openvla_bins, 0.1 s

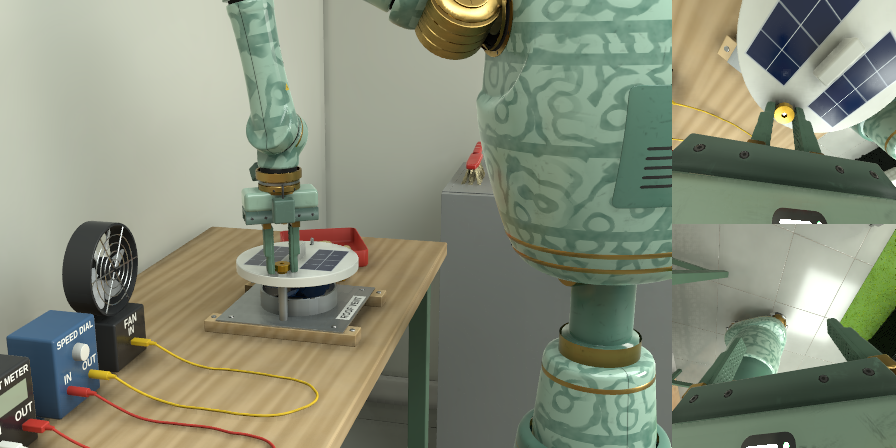R 608 59 1844, 1 96 27, 97 -8 24, 110. L -84 63 1395, 2 96 27, 98 -7 20, 25. Base. Camera 545, -1 -96 -27

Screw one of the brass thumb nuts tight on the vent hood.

128 128 128 128 128 128 255 128 128 128 128 128 128 97 128 128 128
